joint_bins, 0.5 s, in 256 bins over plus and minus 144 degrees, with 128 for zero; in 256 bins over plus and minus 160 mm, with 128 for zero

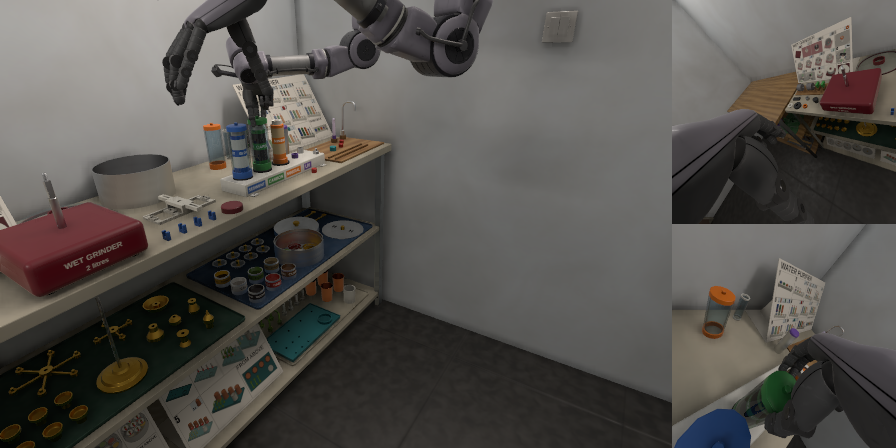R joints 11 0 79 -34 -106 112, 410 -378 1018, 0 0 -100, -45 -89 0, 56, tips 13 10 124, 24 81 125, 5 81 125, -12 42 55, -28 40 52. L joints 19 3 107 3 -89 1, 553 285 1184, 0 0 -100, -100 0 0, 96, tips 15 12 123, 26 -105 124, 5 -106 125, -16 -106 122, -40 -102 103. Torso joints 716. Base. Camera 609 890 1252, -30 -86 -42, -94 34 -3

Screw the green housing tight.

114 131 144 133 154 88 192 129 122 128 129 135 128 128 135 128 128 127 134 128 127 133 128 128 128 128 128 128 255 128 128 128 128 128 128 128 128 128 128 128 128 128 128 128 128 128 128 128
